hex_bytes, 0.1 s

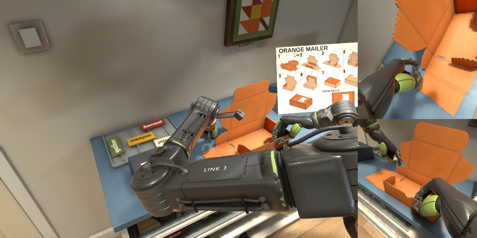R 340 570 645, -46 87 -15, -61 -19 77, 0, tips 15 42 123, 19 55 125, 5 52 125, -12 49 121, -27 56 110. L 89 576 638, 0 99 -14, -9 -14 -99, 0, tips 32 -78 95, 29 -110 121, 5 -40 64, -10 -38 59, -22 -37 55. Base. Camera 620, -2 58 82, 100 4 0

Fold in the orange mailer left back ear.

800800800800800800FFF80080080080080080080080080080080080080080080083186080A800800800FFF800800800800800800800800800800800800800800800800800800
